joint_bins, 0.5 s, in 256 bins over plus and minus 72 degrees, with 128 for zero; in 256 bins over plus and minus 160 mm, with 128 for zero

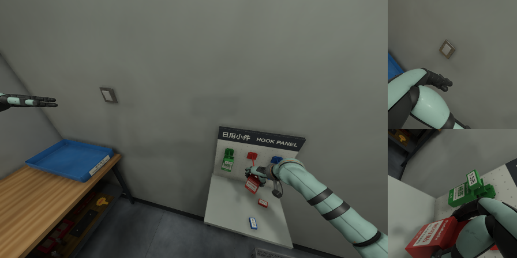R joints 37 40 -37 95 74 -72 3, 510 -155 205, 14 -10 -98, 56 83 0, 51, tips 12 6 105, 17 70 105, 3 70 105. L joints -49 69 88 122 128 -73 114, 279 466 624, 67 -70 -26, -63 -72 30, 81, tips 13 10 103, 18 -89 104, 3 -89 105. Torso joints 400. Base. Camera 82 24 751, 80 21 -57, 26 -97 0

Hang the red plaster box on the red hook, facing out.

145 122 127 93 178 113 57 114 128 128 128 128 128 128 128 128 128 128 128 128 128 128 128 128 255 128 128 128 128 128 128 128 128 128 128 128 128 128
